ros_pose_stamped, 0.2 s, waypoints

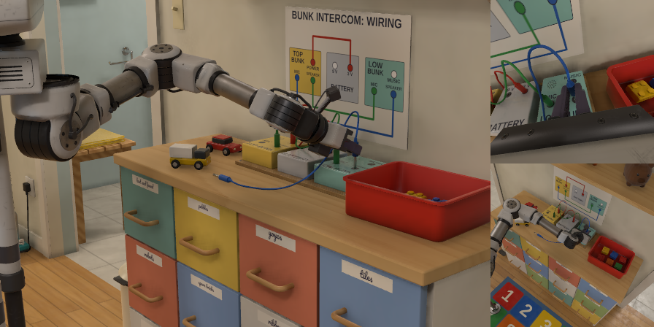R 882 64 103, 78 41 -47, 47 -88 0, 12. Camera 355 -1615 548, 16 95 -26, 98 -17 -2
pose: {position: {x: 0.8819, y: 0.0643, z: 0.1034}, orientation: {x: -0.832, y: -0.208, z: -0.498, w: 0.124}}
gripper: {position: 0.0122}

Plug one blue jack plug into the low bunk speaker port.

pose: {position: {x: 0.8819, y: 0.0644, z: 0.0984}, orientation: {x: -0.832, y: -0.208, z: -0.499, w: 0.124}}
gripper: {position: 0.0000}
